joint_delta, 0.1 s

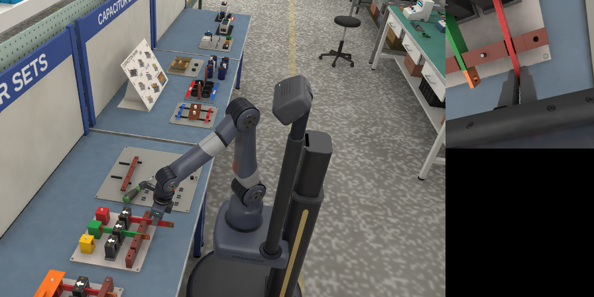R joints -35 16 105 -10 49 41, 389 196 856, 22 -1 -98, -1 -100 0, 6. Torso joints 361. Base. Camera 87 1188 1945, 6 -81 -58, -99 -13 8

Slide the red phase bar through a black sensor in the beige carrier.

R505509495482481508494 B500500500
